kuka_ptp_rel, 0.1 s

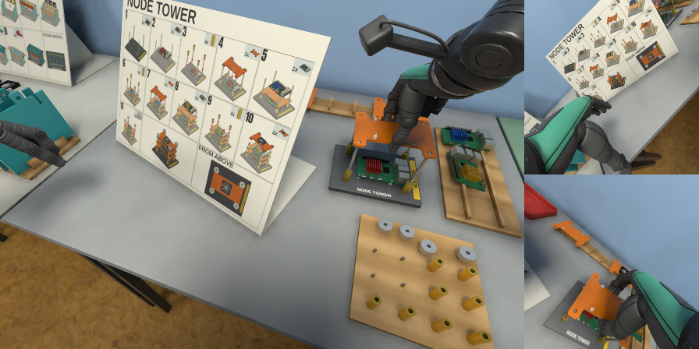R joints 75 49 -47 121 46 -101 63, 541 -177 114, 2 2 -100, 98 -20 1, 53, tips 15 13 124, 24 81 125, 6 81 125, -10 42 56, -22 42 51. L joints 71 124 -54 131 120 -49 -21, 383 371 123, 0 0 -100, -88 48 1, 96, tips 15 12 123, 21 -106 124, 4 -106 125, -13 -107 122, -28 -104 102. Torso joints 148. Base. Head 5 34. Camera 197 8 381, 66 7 -75, 8 -100 -2

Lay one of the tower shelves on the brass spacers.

R: PTP_REL {A1 -0.24, A2 0.07, A3 -0.11, A4 0.06, A5 -0.19, A6 0.22, A7 0.08}
R: GRIP(38.0)
